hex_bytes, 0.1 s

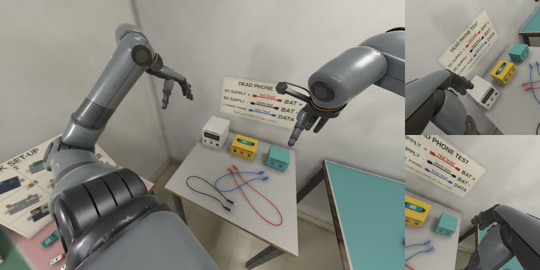R 306 274 330, 0 100 0, 72 0 69, 96, tips 17 -13 122, 29 106 123, 6 107 125, -18 107 121. L -96 239 484, 0 100 0, -72 0 -69, 96, tips 17 13 122, 29 -106 123, 6 -107 125, -18 -107 121. Base. Head 46 41. Camera 699, 0 65 76, 100 0 0

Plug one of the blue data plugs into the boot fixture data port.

8008008008008008000008008008008008008008008008008008008008008008008008008000008008008008008008008008008008008008008008007A8800800
